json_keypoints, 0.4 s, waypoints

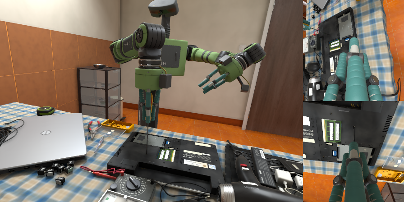R 610 -377 154, 3 2 -100, -3 -100 -2, 14. L 544 -98 220, -29 -73 -62, -86 49 -18, 24. Camera 1033 -600 340, -85 46 -27, 46 89 6
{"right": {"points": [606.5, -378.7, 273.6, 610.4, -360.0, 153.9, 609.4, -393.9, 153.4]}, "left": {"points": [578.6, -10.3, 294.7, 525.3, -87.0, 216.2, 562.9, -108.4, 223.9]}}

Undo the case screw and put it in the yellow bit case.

{"right": {"points": [606.6, -382.2, 245.6, 609.3, -370.2, 125.8, 608.6, -390.2, 125.4]}, "left": {"points": [574.6, -9.1, 295.7, 521.8, -85.1, 216.2, 559.4, -106.6, 224.0]}}
